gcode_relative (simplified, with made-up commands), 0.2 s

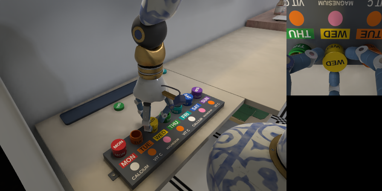R 403 79 52, 0 0 -100, 50 86 0, 39, tips 0 -26 146, 24 14 147, -24 14 147. Base. Camera 132 347 395, 62 -55 -56, -69 -72 -5

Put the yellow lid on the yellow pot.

G91 G1 X0.0 Y0.0 Z0.0 A0.0 B0.0 C0.0 S48.7
M100 (thumb) 0.0 -2.6 0.0
M100 (index) 1.7 1.1 0.0
M100 (middle) -1.6 1.1 0.0
